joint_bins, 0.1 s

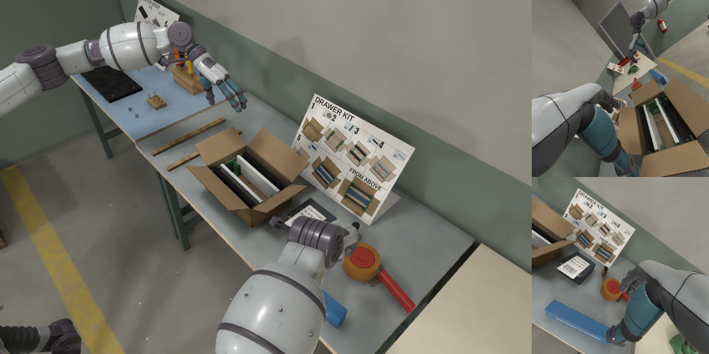R joints 107 75 -80 98 77 -57 20, 756 -494 238, 1 2 -100, 100 10 1, 85, tips 21 5 153, 30 110 155, 6 110 155. L joints 113 39 -81 69 125 -60 -60, 891 139 300, 16 -23 -96, -18 95 -26, 119, tips 21 14 152, 30 -130 153, 6 -130 154. Torso joints 464. Base. Camera 333 -771 1009, 44 55 -71, 77 -63 0

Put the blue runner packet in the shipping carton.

128 128 128 128 128 128 128 182 128 128 128 128 128 128 128 128 128 128 128 128 128 128 128 128 255 128 128 128 128 128 128 128 128 128 128 123 135 128
